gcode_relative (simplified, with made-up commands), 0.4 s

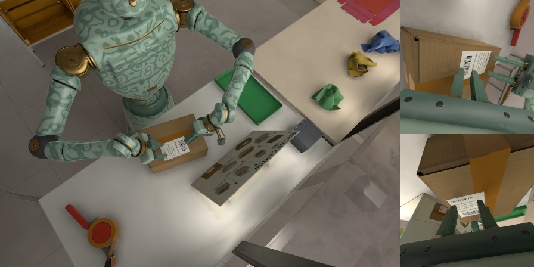R 490 -150 894, 16 55 -82, -96 28 0, 40. L 522 -36 900, -18 -66 -73, -20 -70 68, 14. Base. Camera 793 -232 1765, -28 27 -92, 61 79 5

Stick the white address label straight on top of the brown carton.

T1 G91 G1 X-16.9 Y-58.3 Z54.7
T2 G91 G1 X15.9 Y56.3 Z54.3
